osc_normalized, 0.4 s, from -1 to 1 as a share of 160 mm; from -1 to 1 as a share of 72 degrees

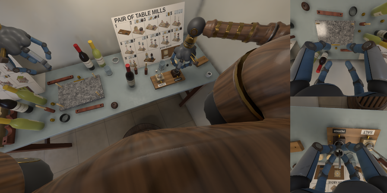R 484 -424 987, -1 0 -100, 68 74 0, 30, tips 0 -25 179, 25 0 179, 0 25 179, -24 0 178. L 603 351 1188, 1 0 -100, -72 70 -1, 76, tips 0 48 179, 48 0 179, 0 -48 179, -48 0 179. Base. Camera 90 -20 1620, 36 -13 -92, -34 -94 0

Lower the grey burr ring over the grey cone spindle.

[-0.002, 0.005, -0.097, 0.000, 0.000, 0.000, 0.84, 0.000, 0.000, 0.000, 0.000, 0.000, 0.000, 0.000, 0.000, 0.000, 0.000, 0.000, 0.000, -0.001, 0.002, 0.000, 0.000, 0.000, 0.000, 0.21, 0.000, 0.000, 0.000, 0.000, 0.000, 0.000, 0.000, 0.000, 0.000, 0.000, 0.000, 0.000, 0.000, 0.000, 0.000]
